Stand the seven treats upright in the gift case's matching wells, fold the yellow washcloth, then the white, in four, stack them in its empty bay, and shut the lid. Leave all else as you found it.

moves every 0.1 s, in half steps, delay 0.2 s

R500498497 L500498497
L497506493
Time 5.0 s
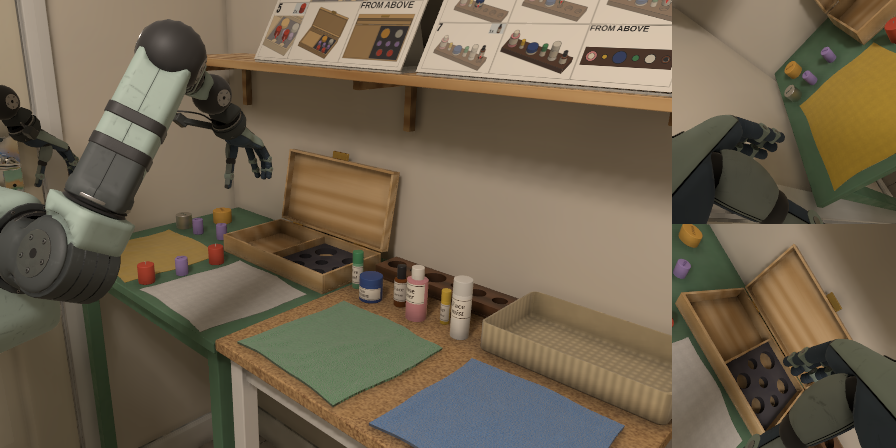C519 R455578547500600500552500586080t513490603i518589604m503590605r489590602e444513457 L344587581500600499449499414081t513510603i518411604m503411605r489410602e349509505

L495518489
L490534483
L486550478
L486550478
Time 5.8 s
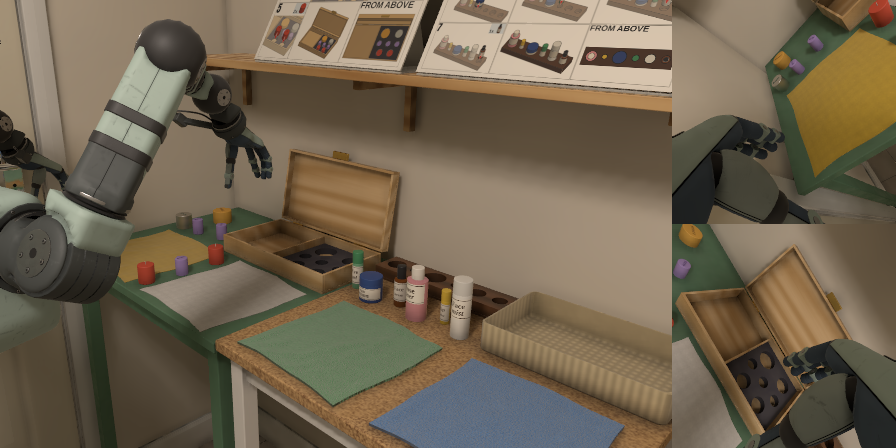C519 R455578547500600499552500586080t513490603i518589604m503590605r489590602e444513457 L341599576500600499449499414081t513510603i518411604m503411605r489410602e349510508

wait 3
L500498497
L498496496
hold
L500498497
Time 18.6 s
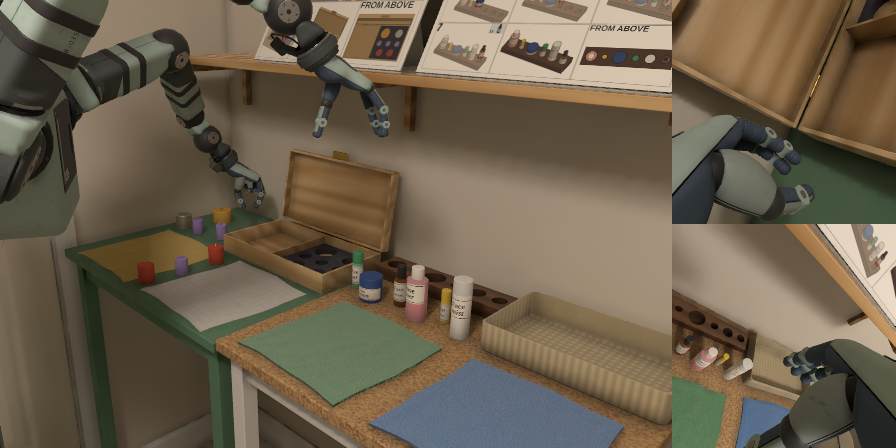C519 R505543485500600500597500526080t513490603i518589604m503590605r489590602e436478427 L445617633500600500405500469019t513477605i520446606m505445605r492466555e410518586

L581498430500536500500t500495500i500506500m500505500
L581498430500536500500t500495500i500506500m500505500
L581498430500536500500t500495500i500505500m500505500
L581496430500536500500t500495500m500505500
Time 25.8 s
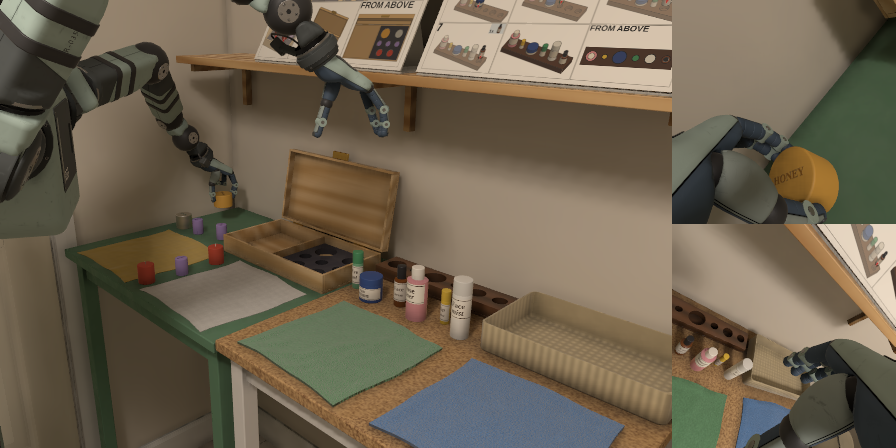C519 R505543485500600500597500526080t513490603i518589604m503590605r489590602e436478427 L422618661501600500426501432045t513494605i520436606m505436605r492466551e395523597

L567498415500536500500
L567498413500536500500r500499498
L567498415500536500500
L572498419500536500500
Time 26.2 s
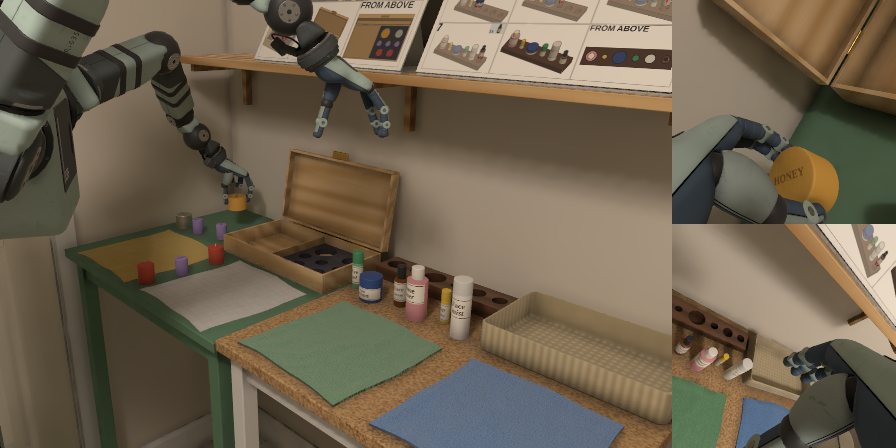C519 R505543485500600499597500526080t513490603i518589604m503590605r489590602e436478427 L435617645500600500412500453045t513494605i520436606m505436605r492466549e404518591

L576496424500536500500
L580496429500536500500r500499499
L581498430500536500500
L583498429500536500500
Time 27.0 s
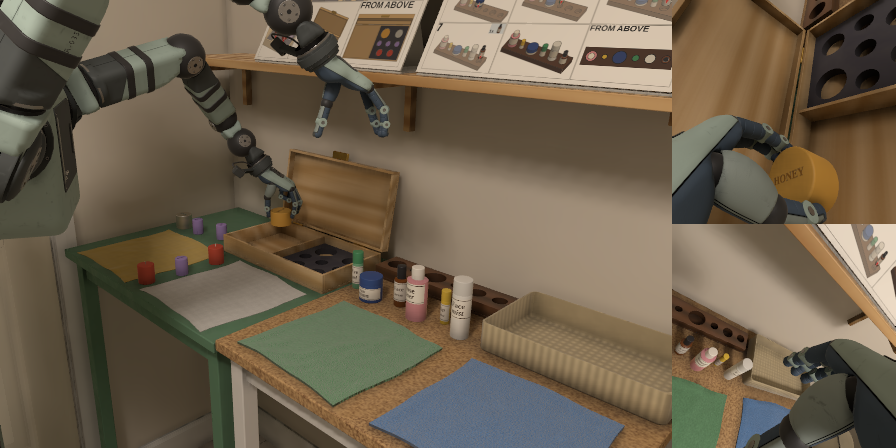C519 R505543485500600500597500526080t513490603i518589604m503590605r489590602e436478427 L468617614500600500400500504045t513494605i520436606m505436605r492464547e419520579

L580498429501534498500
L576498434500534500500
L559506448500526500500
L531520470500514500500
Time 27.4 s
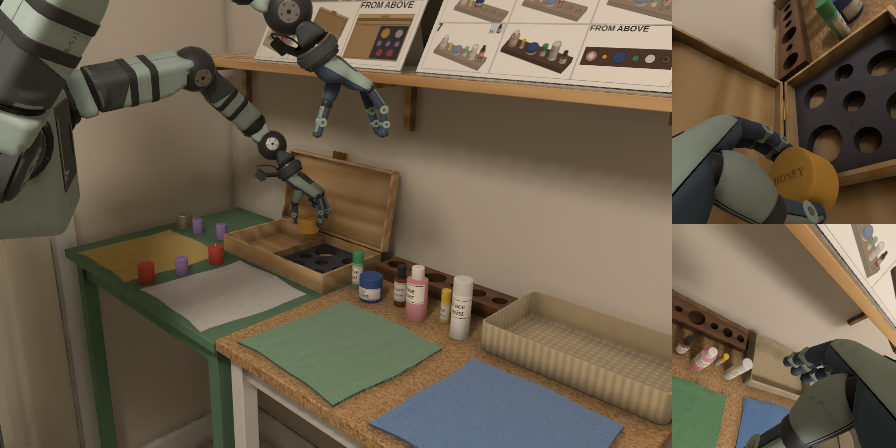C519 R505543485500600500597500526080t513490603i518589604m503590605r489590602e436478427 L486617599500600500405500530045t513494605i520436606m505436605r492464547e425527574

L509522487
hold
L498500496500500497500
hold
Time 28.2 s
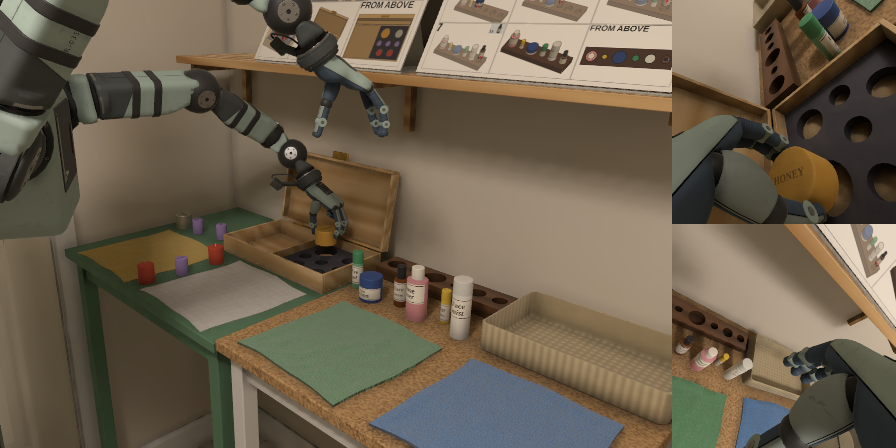C519 R505543485500600500597500526080t513490603i518589604m503590605r489590602e435478427 L495621592500600500409500542045t513494605i520436606m505436605r492464547e427537573

L498522496
L497520498
L497516498
L497514498
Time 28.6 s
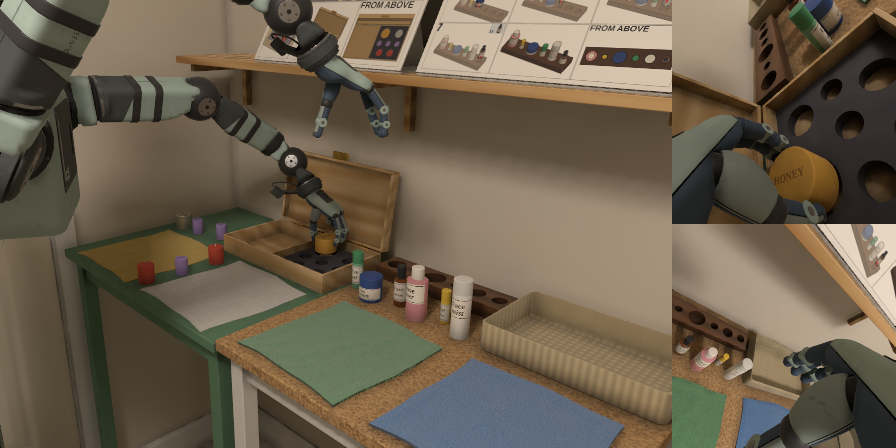C519 R505543485500600500597500526080t513490603i518589604m503590605r489590602e435478427 L495626592500600500409500542045t513494605i520436606m505436605r492464547e426542574

L497512498
L498506496
L498500496
hold
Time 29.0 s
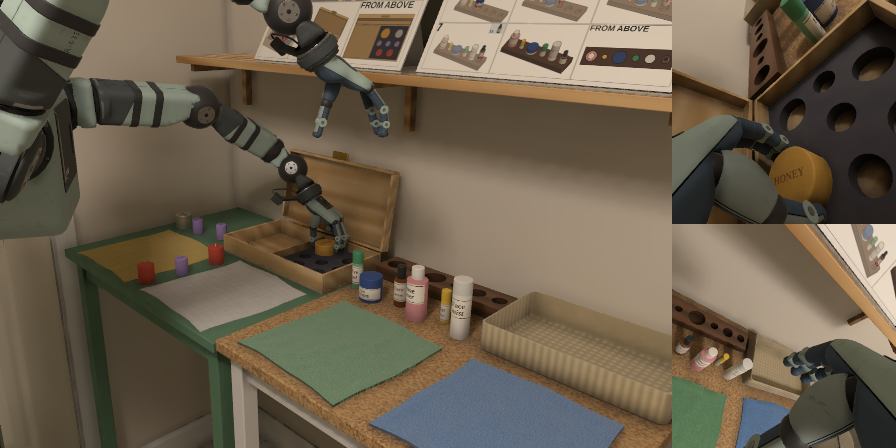C519 R505543485500600500597500526080t513490603i518589604m503590605r489590602e435478427 L495630592500600500409500542045t513494605i520436606m505436605r492464547e426546574

hold
L497498498t500488499i499505499m500506499
L497500498t500496500i500502500m500502500
Lt500501500i500499500m500499500
hold
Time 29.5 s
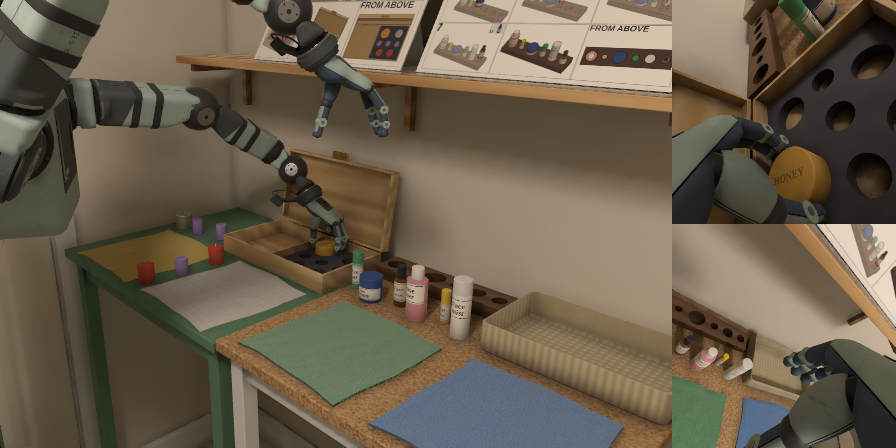C519 R505543485500600500597500526080t513490603i518589604m503590605r489590602e435478427 L495631592500600500409500542046t513494605i520436606m505436605r492464547e426546574

Li500499500m500499500
L498496496t500501500i500499500m500499500
L498488496t500503500i500497500m500497500
L498478496t500506500i500493500m500491500r500501502
L496464495i500491500m500491500r500501504
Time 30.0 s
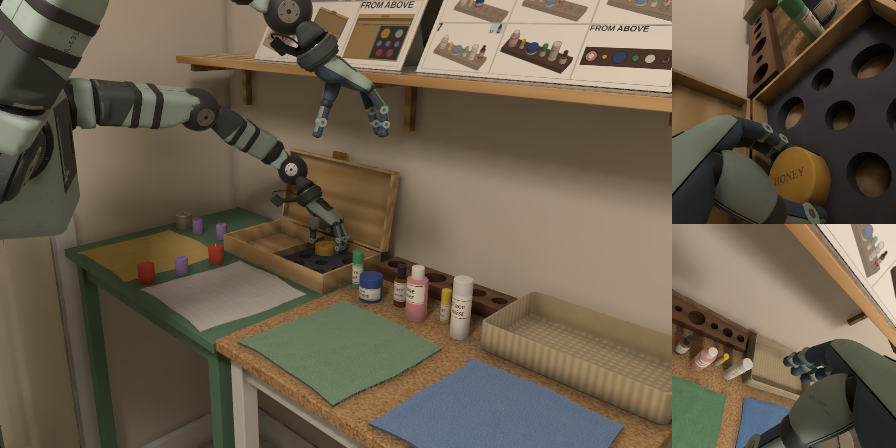C519 R505543485500600500597500526080t513490603i518589604m503590605r489590602e436478427 L495631592500600500409500542050t513496605i520434606m505434606r492464547e426547574

L492454497t500501500i500495500m500495500r500501504
L473452510502490501500t500498500i500498500m500498500r500501505
L450458526502480501500t500497500r500501504
L428474539500472500500t500497500r500501504
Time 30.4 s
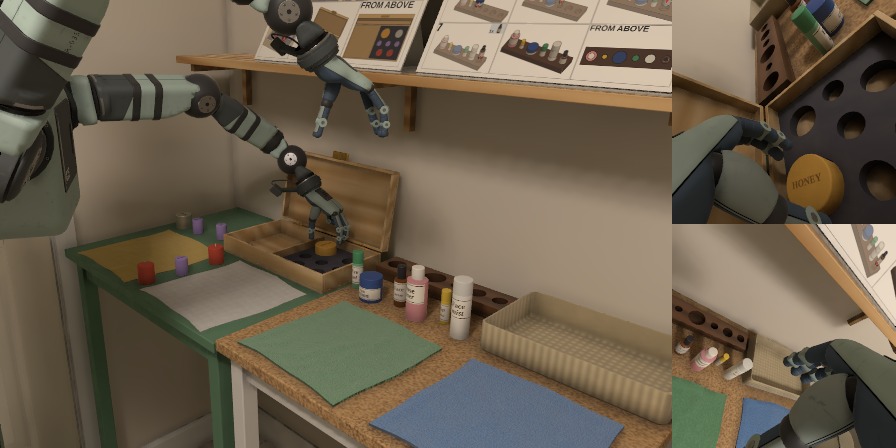C519 R505543485500600500597500526080t513490603i518589604m503590605r489590602e435478427 L494623592500600500409500541062t513501605i520426606m505426606r492465551e427539573

L415492547500466500500t500497500e488452504
L410502551500464500500t500497500e487468508
L411502550500464500500
L411500550500464500500
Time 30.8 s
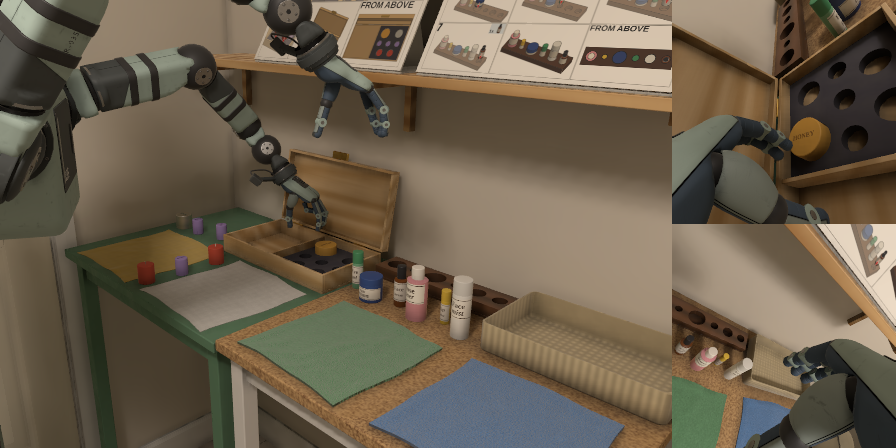C519 R505543485500600500597500526080t513490603i518589604m503590605r489590602e435478427 L478619601500600500402500520059t513497605i520426606m505426606r492466555e425525573

L411500550500464500500
L409500548500464500500
L409502548500464500500
L411502550500464500500
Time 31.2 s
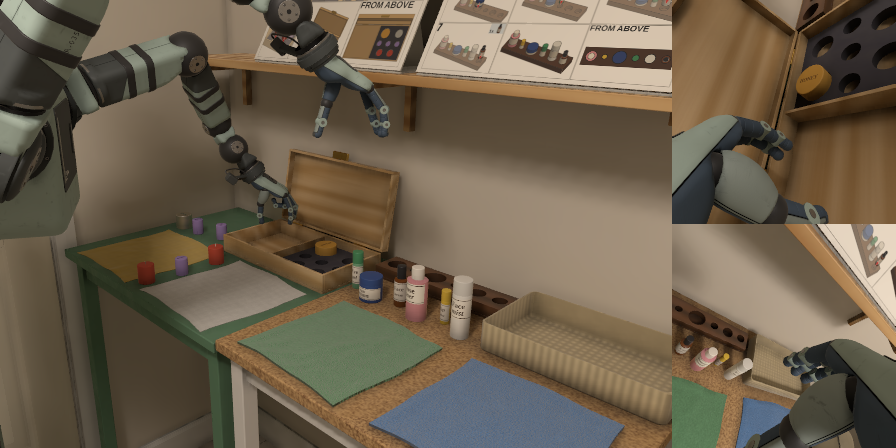C519 R505543485500600500597500526080t513490603i518589604m503590605r489590602e436478427 L460620612501600500400501494058t513496605i520426606m505426606r492466555e420519576

L411500550499464502500
L412500548500464503500
L412500548502464501500
L412500548500464500500
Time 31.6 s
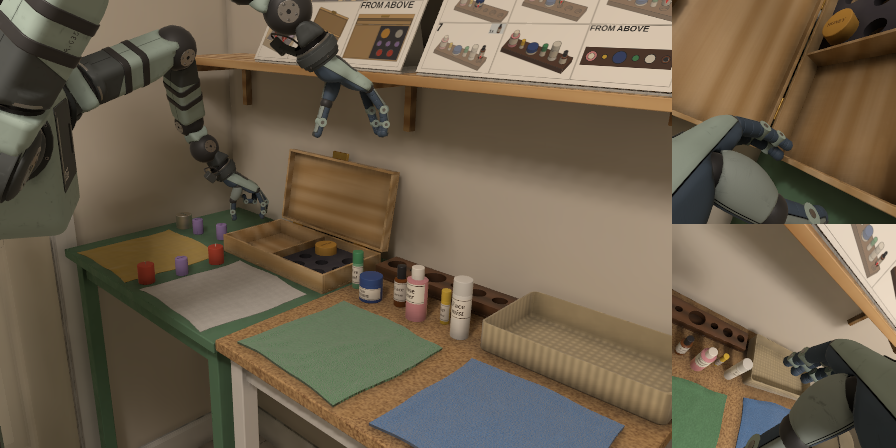C519 R505543485500600500597500526080t513490603i518589604m503590605r489590602e436478427 L441620623500600500405500468057t513496605i520426606m505426606r492466555e414516582

L411500550500464500500
L411500550500464500500
L411502550500464500500
L411500550500464500500
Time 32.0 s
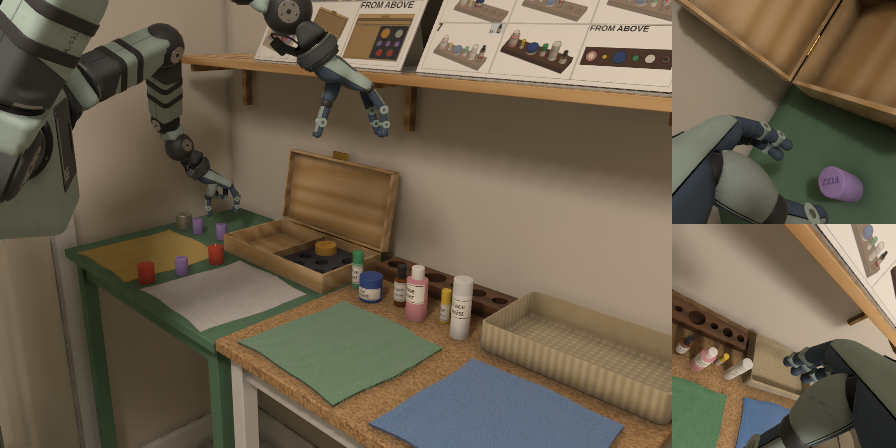C519 R505543485500600500597500526080t513490603i518589604m503590605r489590602e436478427 L423621633500600500417500444057t513496605i520426606m505426606r492466555e406515588

L411500550500464500500
L412500548502464501500
L417500544502466501500
L436498535501474498500
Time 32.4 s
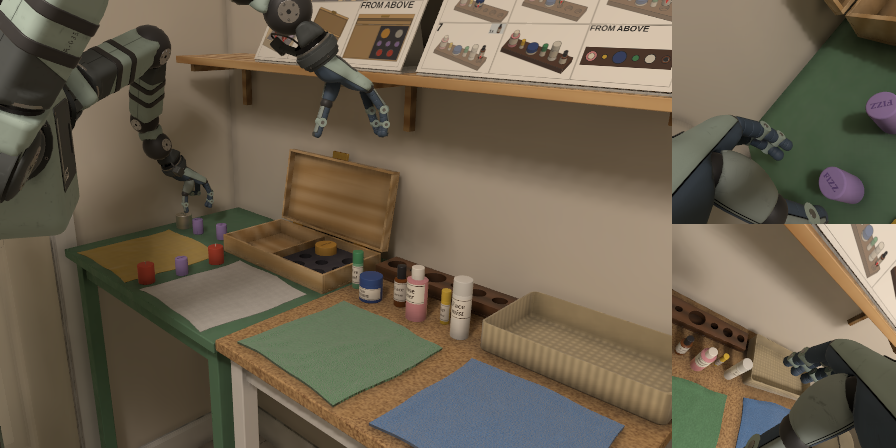C519 R505543485500600500597500526080t513490603i518589604m503590605r489590602e436478427 L404622645500600499435499424057t513496605i520426606m505426606r492466555e397516594

L454500524501482498500
L476500510502490501500
L492498501
L500496497500500500500
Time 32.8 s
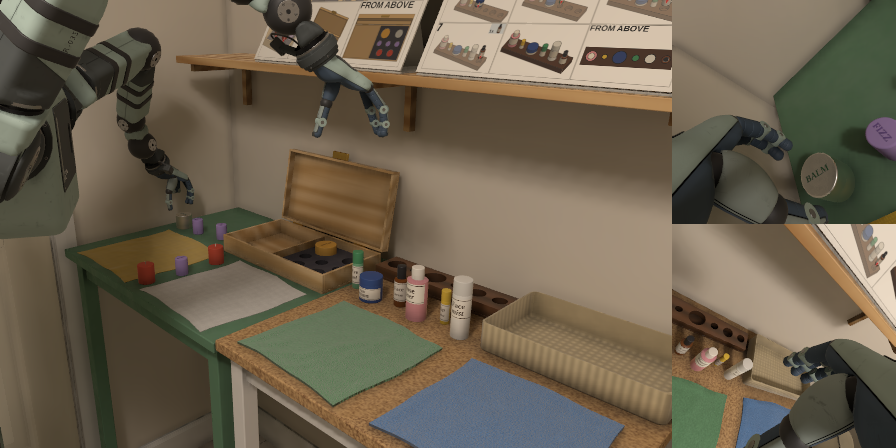C519 R505543485500600500597500526080t513490603i518589604m503590605r489590602e436478427 L392622652500600500449500414057t513496605i520426606m505426606r492466555e391517597

hold
hold
L510508497
L518518496i500499500m500502500
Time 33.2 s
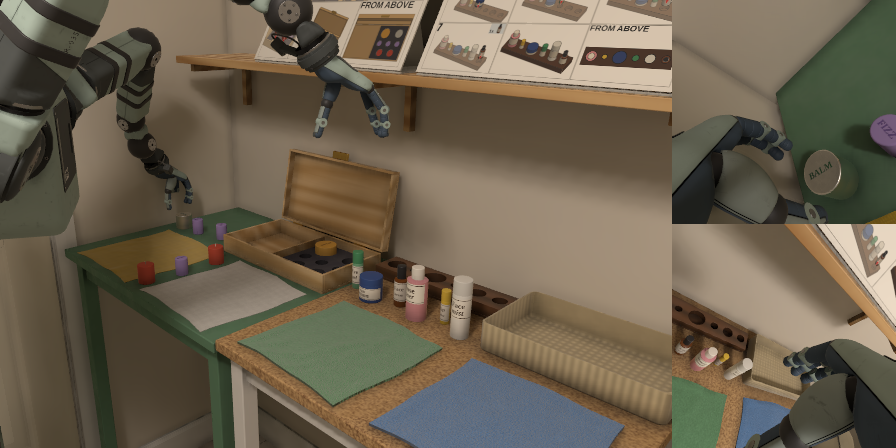C519 R505543485500600500597500526080t513490603i518589604m503590605r489590602e436478427 L391622652500600500450500414057t513496605i520426606m505426606r492466555e391517597

L517528497t499496500i500503500m500504500
L510534497m500505500
L504534498m500505500
L500526497t500497500i500503500m500505500
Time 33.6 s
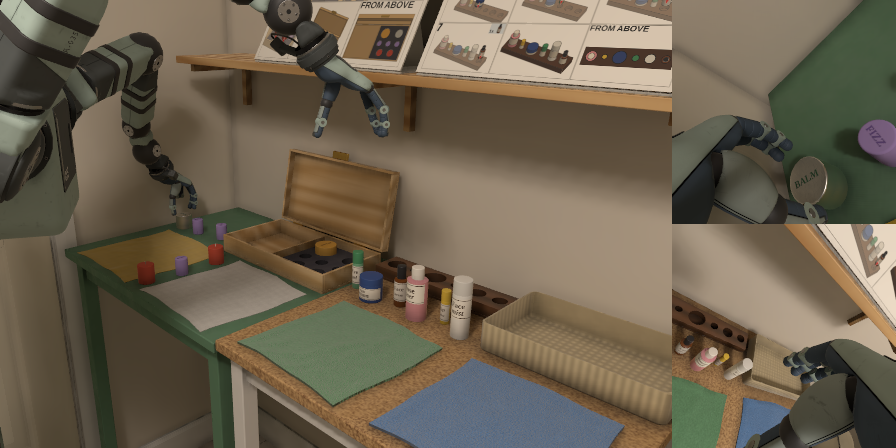C519 R505543485500600500597500526080t513490603i518589604m503590605r489590602e436478427 L395627652500600500450500414054t513494605i520427606m505428606r492466555e392520597

L497514498t500497500i500503500m500506500
Lt500497500i500503500m500506500
L500498497t500496500i500504500m500506500
Lt500496500i500505500m500506500
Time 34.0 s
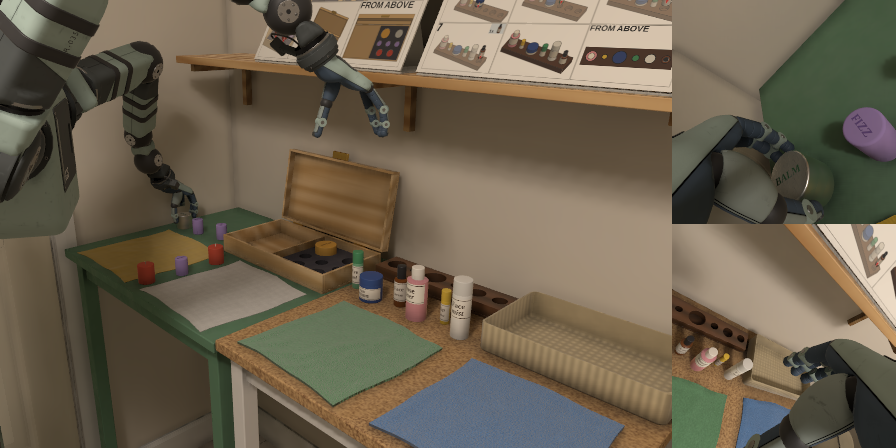C519 R505543485500600499597500526080t513490603i518589604m503590605r489590602e436478427 L395632652500600500450500414045t512491605i520431606m505435606r492466555e391524599

Lt500500499i500505500m500506500
Li500506499m500501499
Lt500501500i500507500
hold
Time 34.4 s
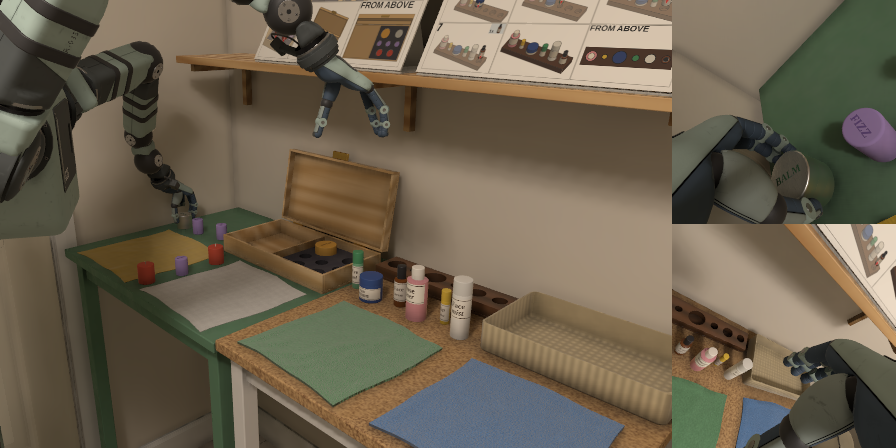C519 R505543485500600500597500526080t513490603i518589604m503590605r489590602e436478427 L395632652500600500450500414040t513490604i520436606m505439606r492466555e391525599

L500494497t500497500i499500500m500501500
L500474497t501491499i499501499m500503499r500500499
L501452496t501488499i499503499m500505499r500500497
L513430489500504500500t500491500m500504499
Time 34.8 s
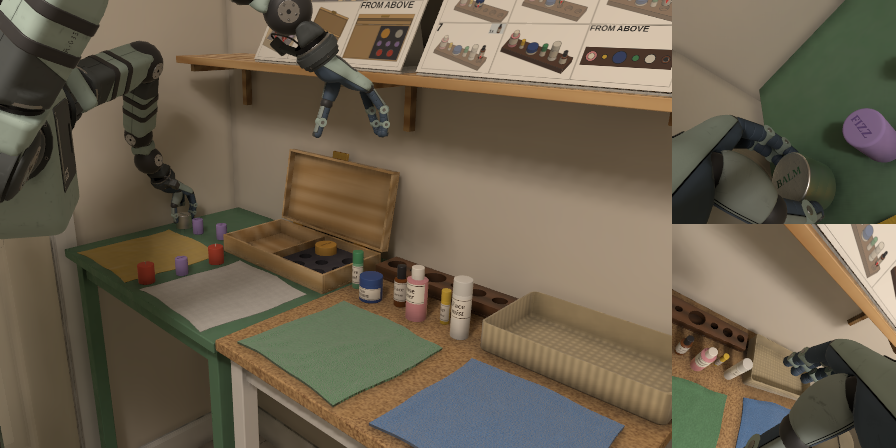C519 R505543485500600499597500526080t513490603i518589604m503590605r489590602e436478427 L395631652500600500450500414039t512491604i520439606m505439605r492466555e391524599

L528424478500510500500t500491500i500505499m500505499
L555446461500520500500t500490499i500506499r500500498
L581478445500528500500t500489499m500506499r500500498
L593496438500532500500t500488498m500506498r500500498
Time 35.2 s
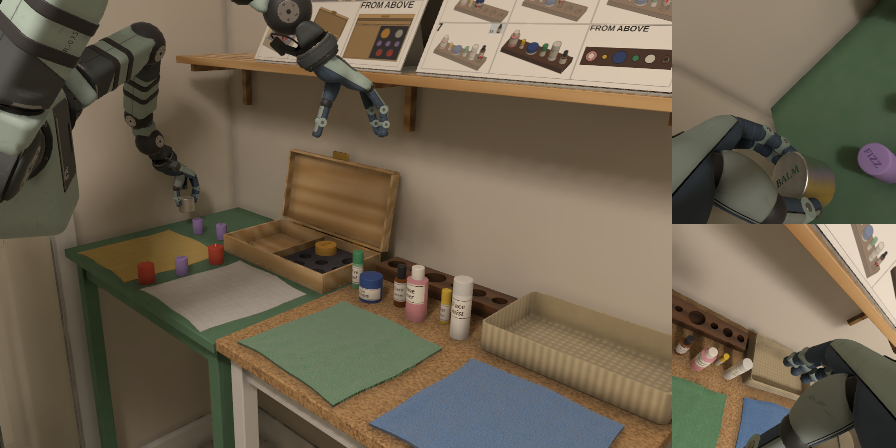C519 R505543485500600500597500526080t513490603i518589604m503590605r489590602e436478427 L399618649500600500445500416037t513489605i520439605m505440605r492466552e394514594

L594498437500534500500t501486498i499506499m500507498r500500498
L594498437500534500500r500500498
L594498437500534500500i499507498r500499498
L592498436500534500500t501486498m499507498r500499498
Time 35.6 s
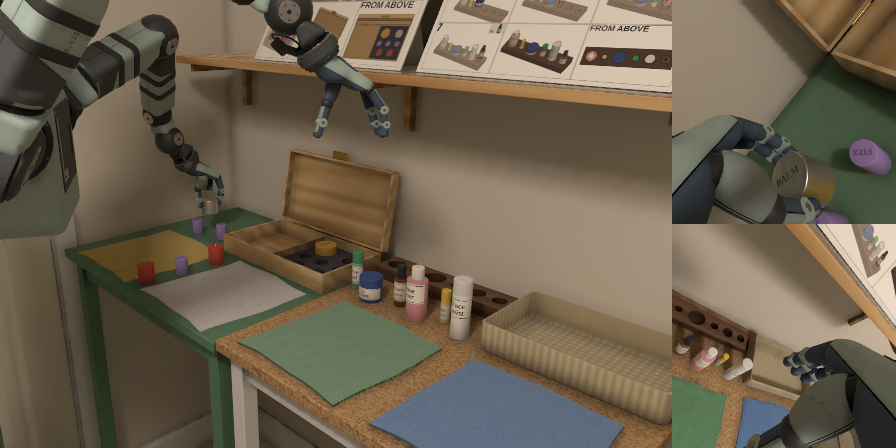C519 R505543486500600499597500526080t513490603i518589604m503590605r489590602e436478427 L419617636500600500427500432037t513489605i520440605m506440605r492466550e403510588

L594498434498532499500t501485498
L592498436498532499500r500499499e545506461
L593496438500532500500
L594496437500534500500
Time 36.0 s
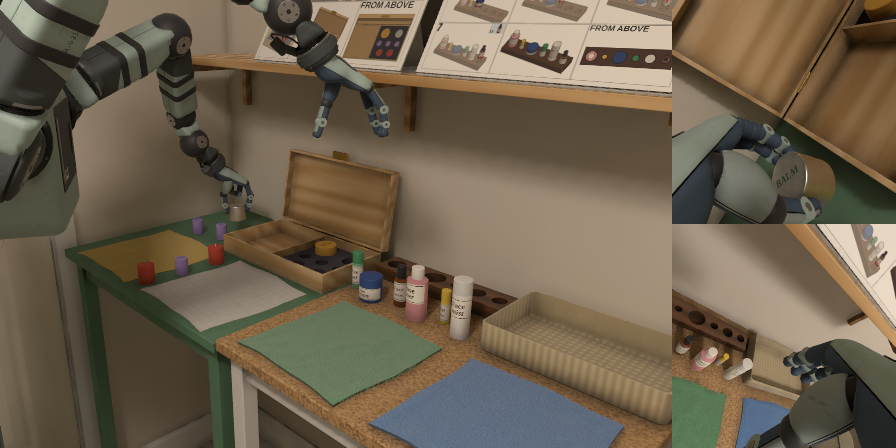C519 R505543485500600500597500526080t513490603i518589604m503590605r489590602e436478427 L439617623500600500413500451036t513489605i520440605m505440605r492465548e412510581

L592496436500534500500
L592498436501534498500
L592498436501532498500
L592496436500532500500
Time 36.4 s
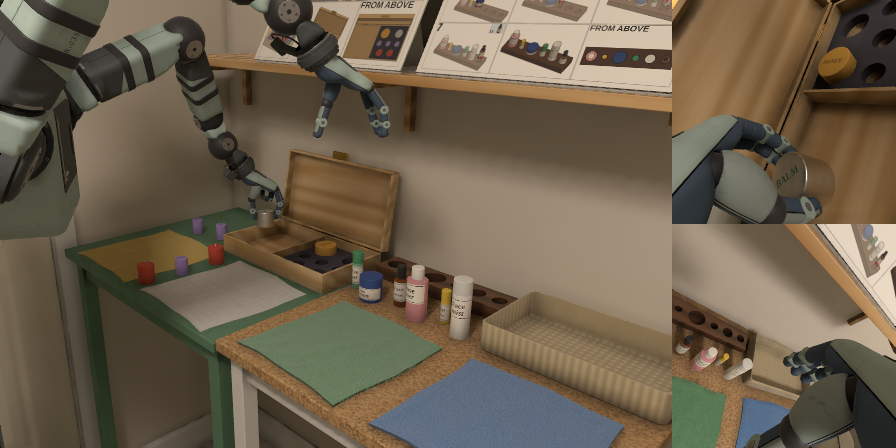C519 R505543485500600500597500526080t513490603i518589604m503590605r489590602e436478427 L459617610500600500403500474036t513489605i520440605m505440605r492464547e420511573

L592496436500534500500
L592498436500534500500
L591498437500534500500
L591496437500532497500
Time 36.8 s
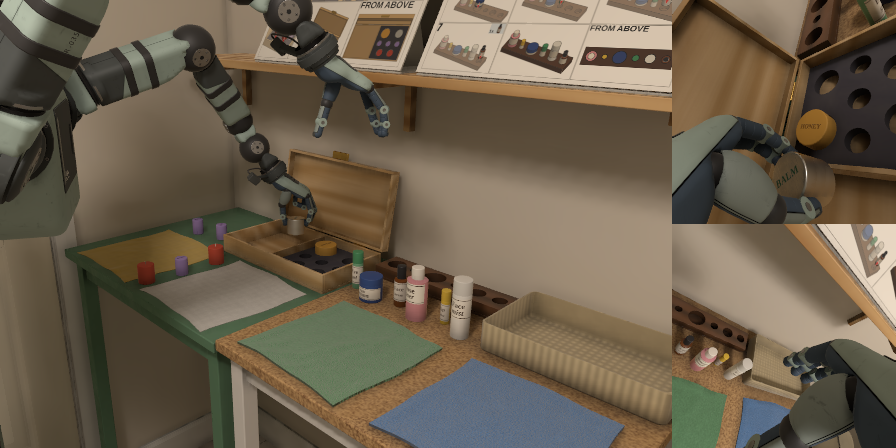C519 R505543485500600500597500526080t513490603i518589604m503590605r489590602e435478427 L479617597500600500400500498036t513489605i520440605m505440605r492464547e426515566

L591496437500532497500
L590498439500532500500
L583500441500530500500
L555512461501520498500
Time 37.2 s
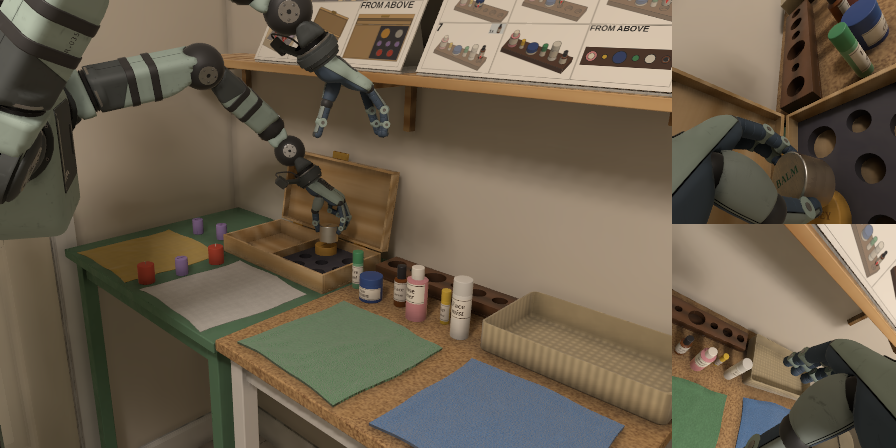C519 R505543485500600500597500526080t513490603i518589604m503590605r489590602e435478427 L499617584500600500403500522036t513489605i520440605m505440605r492464547e431524562

L526524481501510498500
L505518493
Lt500485498r500499499
L497496498
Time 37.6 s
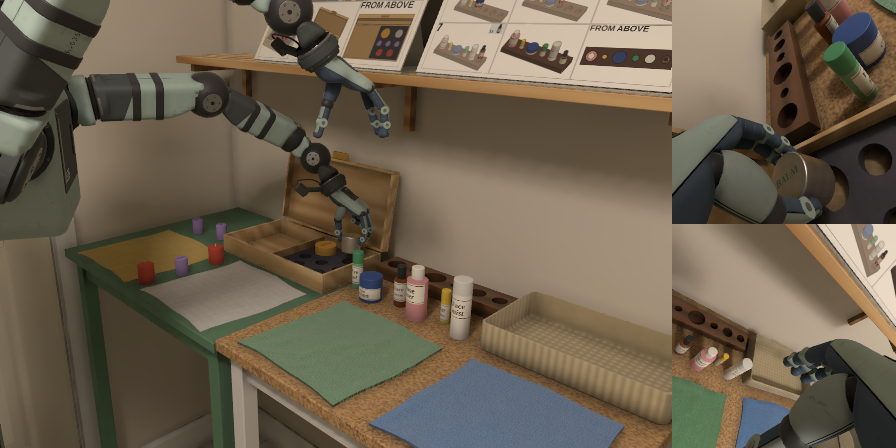C519 R505543485500600500597500526080t513490603i518589604m503590605r489590602e435478427 L509621577499600500406499535036t513489605i520440605m505440605r492464547e433538563

hold
L498498496501500498500
L498502496505500496500
L498508496508500496500
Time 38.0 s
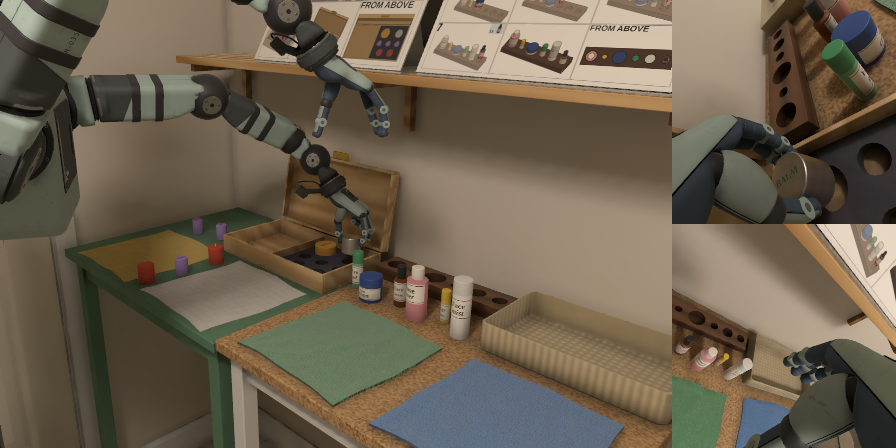C519 R505543485500600500597500526080t513490603i518589604m503590605r489590602e435478427 L509621577500600500406500534036t512489605i520440605m505440605r492463547e433539563

L498512496510500497500
L498516496510500497500
L497518498
L497520498
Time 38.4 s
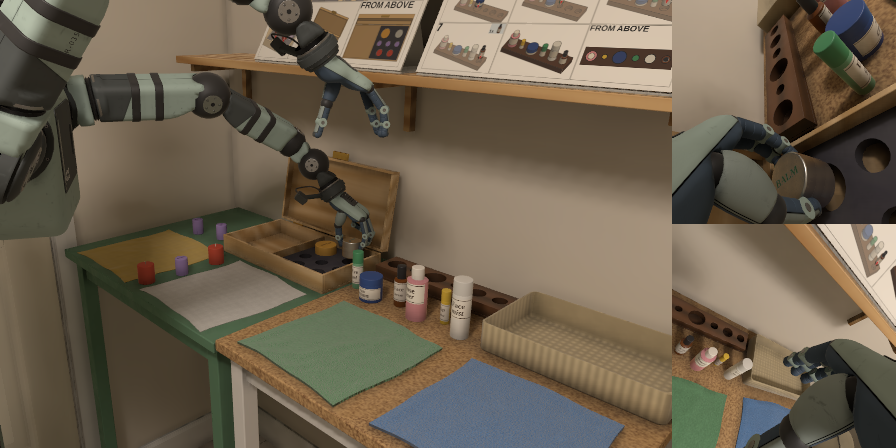C519 R505543485500600500597500526080t513490603i518589604m503590605r489590602e435478427 L510623577502600506406500535036t512489605i520440605m505440605r492463546e434538560

L497518498
L497516498
L497514498
L497512498
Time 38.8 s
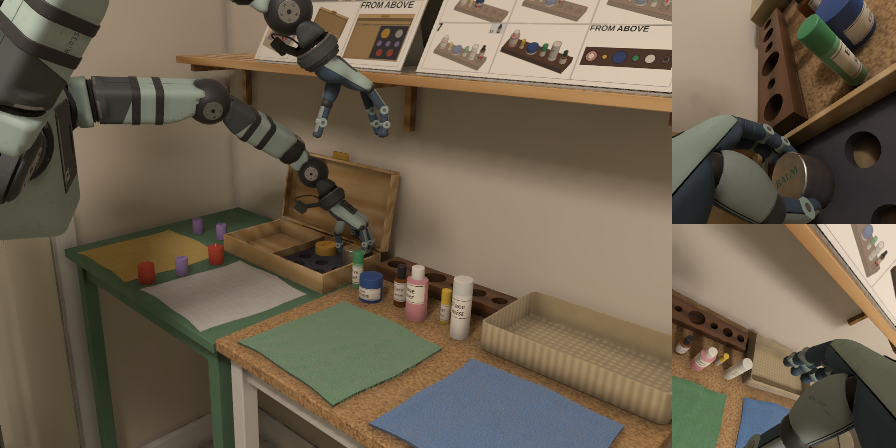C519 R505543485500600500597500526080t513490603i518589604m503590605r489590602e435478427 L509628577503600507406500534036t512489605i520440605m505440605r492463546e434541560

L497506498
hold
hold
L497500498t500493499i500503500m500504499
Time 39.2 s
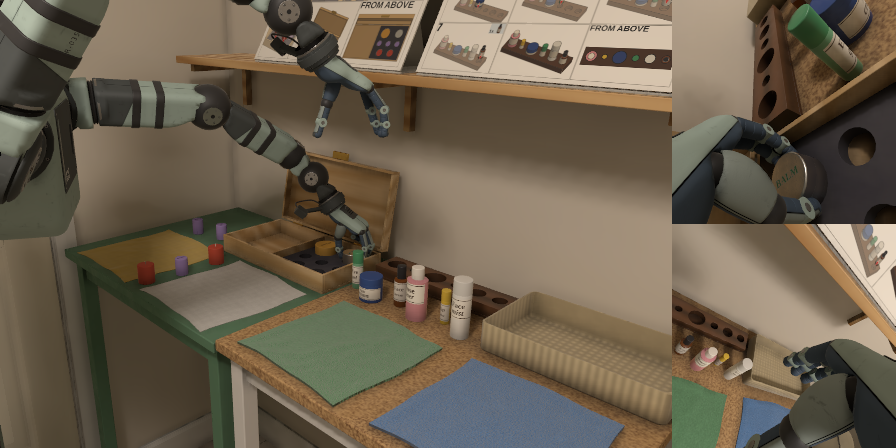C519 R505543485500600500597500526080t513490603i518589604m503590605r489590602e435478427 L510630577503600507406500534036t512489605i520440605m505440605r492463546e434543560

Lt500499500i500501500m500501500
Lt500501500i500499500m500499500
hold
Lt500501500i500499500m500499500
Li500498500m500498500
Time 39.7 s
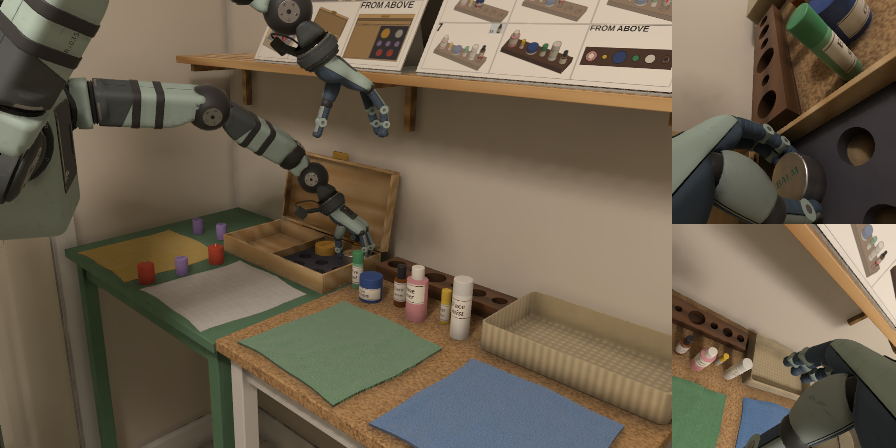C519 R505543485500600500597500526080t513490603i518589604m503590605r489590602e435478427 L510630577503600507406500534040t512491605i520438605m505439605r492463546e434544560

L497490498t500504500i500495500m500495500
L497480498t500505500i500492500m500491500r500501504
L497464498t500503500r500503505
L493454500t501497500i500499500m500499500r500503508
L470454515500496500500t501494500
L442460533500490500500r500500504
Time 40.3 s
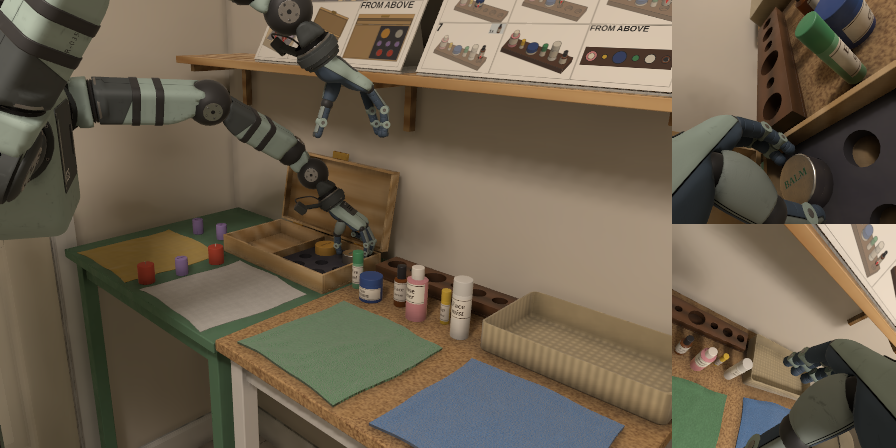C519 R505543485500600500597500526080t513490603i518589604m503590605r489590602e435478427 L510627577503600507406500534051t512495605i520431605m505431605r492465549e434540560

L423476546497486500500t500498500
L411492552497486500500t500494500i499504500m500504499r500499500
L409502556497484500500t499500500i499500500m500501500
L409502556497484500500t500494500i500503500m500503500
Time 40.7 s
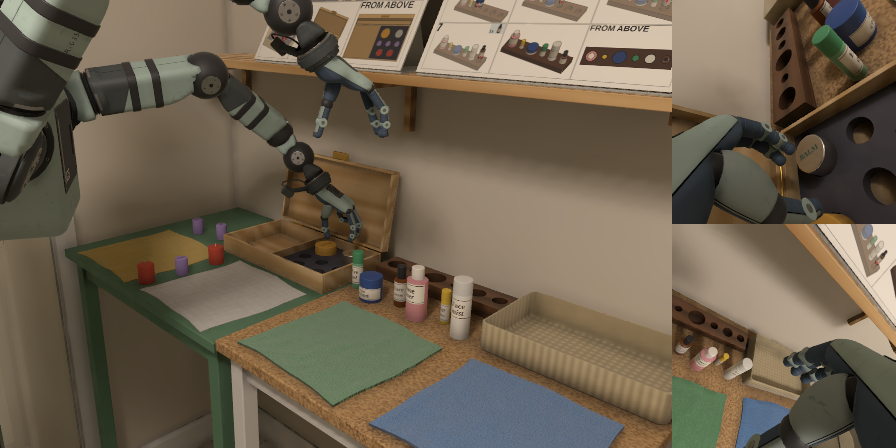C519 R505543485500600500597500526080t513490603i518589604m503590605r489590602e435478427 L500619583503600507404501529045t513490605i520433605m505433606r492466555e433527560

L410502554497484500500t500501500i500499500m500498500r500500501
L409502556499486502500e478488531
L409502556499486502500e477496535
L410502554497484500500
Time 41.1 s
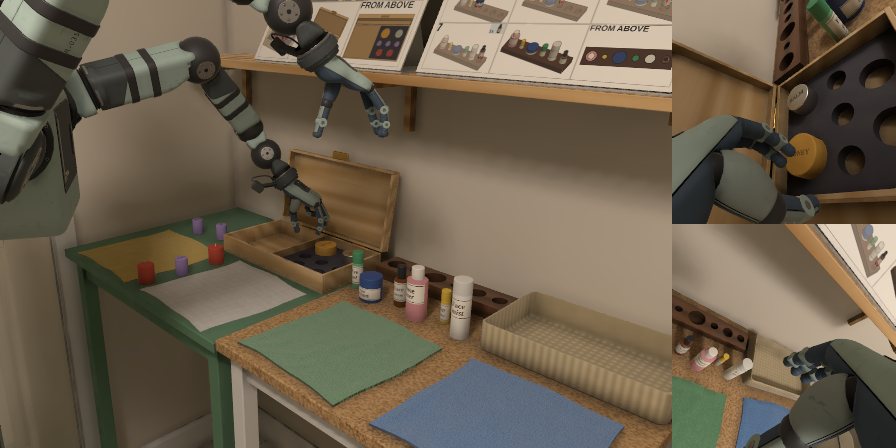C519 R505543485500600500597500526080t513490603i518589604m503590605r489590602e435478427 L481620595502600505402501517039t513486605i520435605m505435605r492466555e428520566

L409502553497484500500
L409502556497484500500
L409502556497484500500
L410500554497484500500
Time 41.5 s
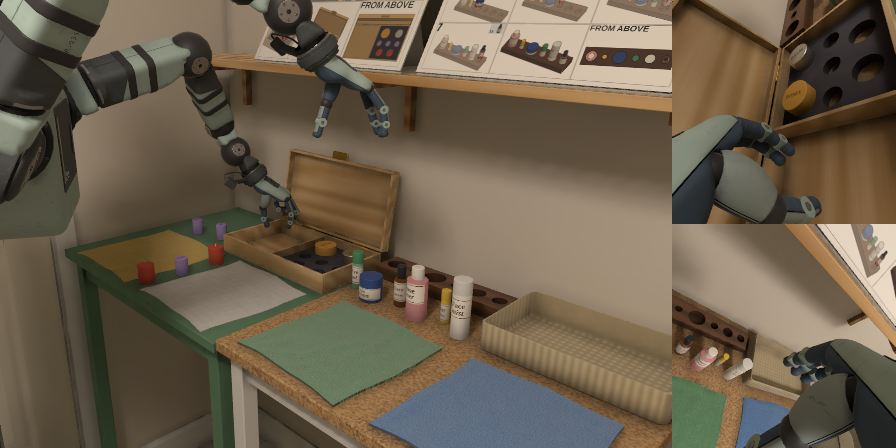C519 R505543485500600500597500526080t513490603i518589604m503590605r489590602e436478427 L462620607501600504400501506042t513488605i520434605m505433605r492466556e422519574

L409500553497486500500
L409502553499486502500
L411502552499484502500
L418500550498486499500
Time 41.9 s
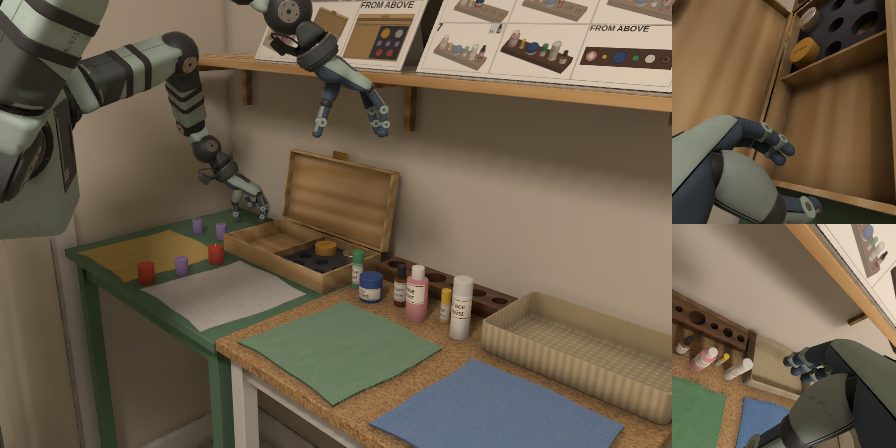C519 R505543485500600500597500526080t513490603i518589604m503590605r489590602e436478427 L443621619501600501400501495042t513488605i520434605m505433605r492466556e413519584

L433500539498488499500
L453500525499492502500
L477498511
L493498503
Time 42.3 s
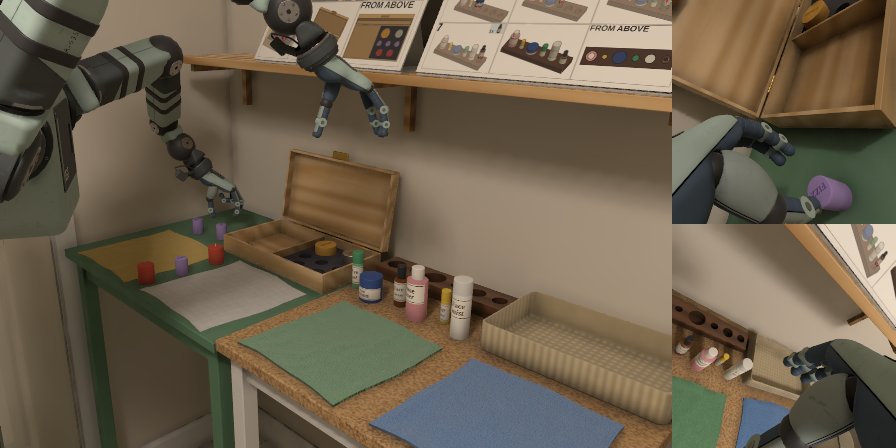C519 R505543485500600500597500526080t513490603i518589604m503590605r489590602e436478427 L426622629500600500401500485042t513488605i520434605m505433605r492466556e403521592

hold
hold
L505506489
L510516483t500498500i500502500m500501500
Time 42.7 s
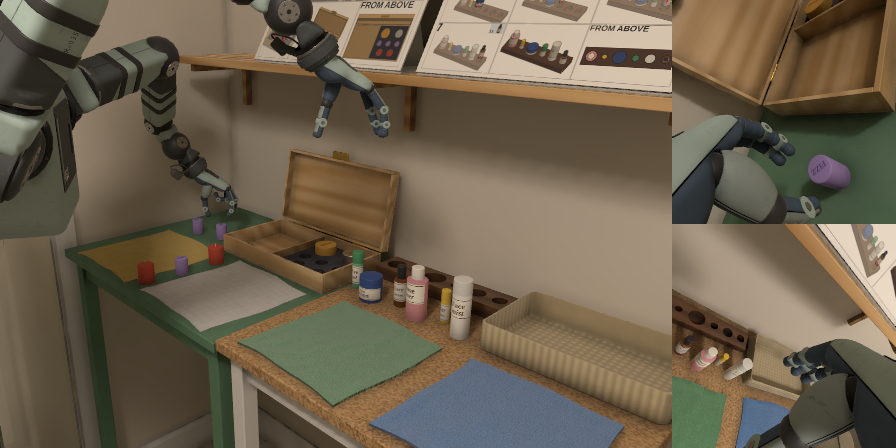C519 R505543485500600500597500526080t513490603i518589604m503590605r489590602e436478427 L423622631500600500401500483042t513488605i520434605m505433605r492466556e402522593

L512526484t500499500i500501500m500502500
L508534489t500495500i500502500r500500499
L502532494t500499500
L500526497t500496500i500504500m500504500
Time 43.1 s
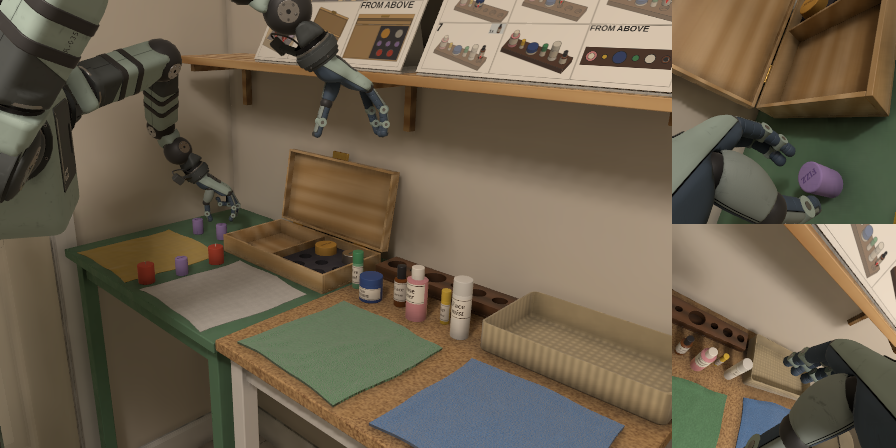C519 R505543485500600500597500526080t513490603i518589604m503590605r489590602e436478427 L425625629500600500401500483041t513487605i520435605m505434605r492466556e403524593

L497514498t500495500i500505500m500505500
Li500505500
L500498497501500498500t500495500i500505500m500505500r500500501
Lt500495500i500505500m500504500
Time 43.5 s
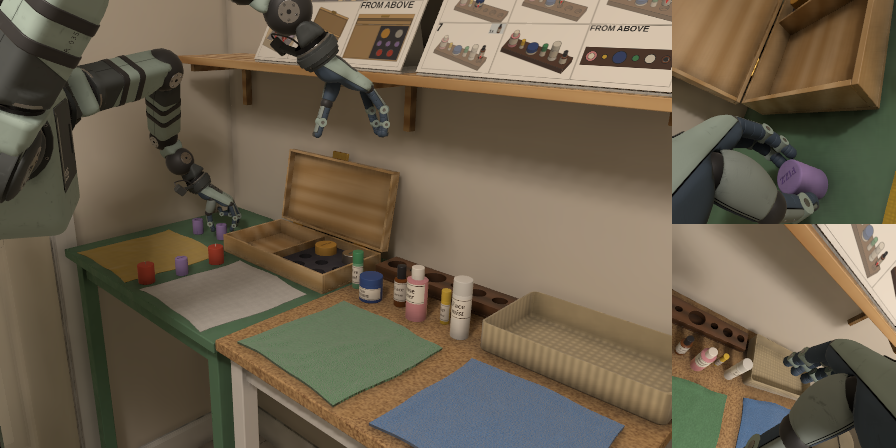C519 R505543486500600499597500526080t513490603i518589604m503590605r489590602e436478427 L425631628500600500401499483033t513484605i520438605m505438605r492466555e403528594

Lt500495500i500505500m500505500
Lt500500499i501500500m500505500
Lm500505500
Lt500494498i500503499m500501499r500500499
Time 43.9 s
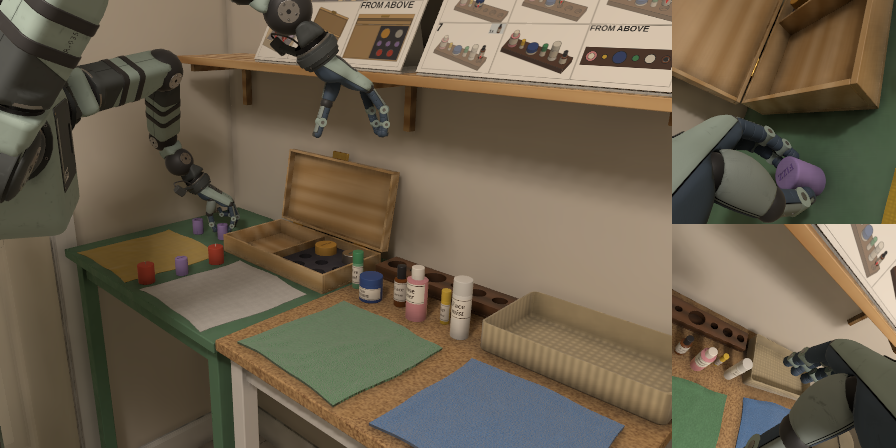C519 R505543485500600500597500526080t513490603i518589604m503590605r489590602e436478427 L425631628500600500401500483024t513479605i520443606m505443605r492466556e403528594

L498494499t501487498i499506499m500502499r500500498
L500476497t501488498m500501499
L501454496m500504499r500500497
L509430487t501490498i499507498m500505498
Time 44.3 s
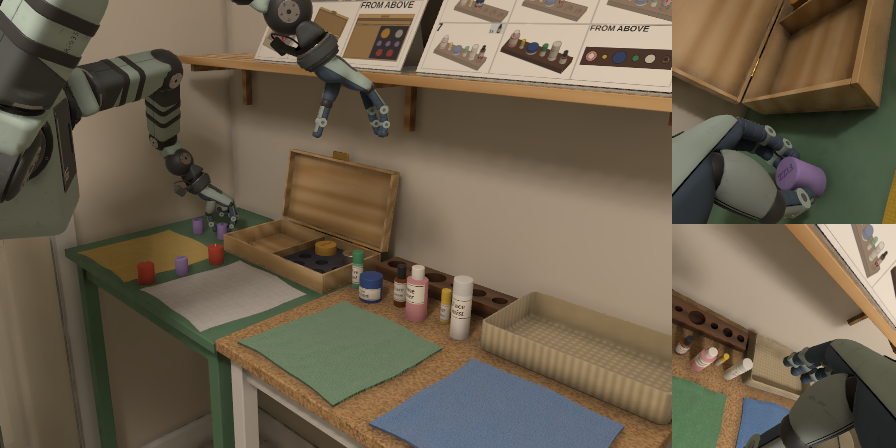C519 R505543485500600500597500526080t513490603i518589604m503590605r489590602e436478427 L425631629500600500401500483023t513479604i520444605m505444605r492466555e403528594

L525420476r500500498
L551444455t501489497r500500498
L574478437r500500498e557472445
L585496428t501488497r500500498e562486441
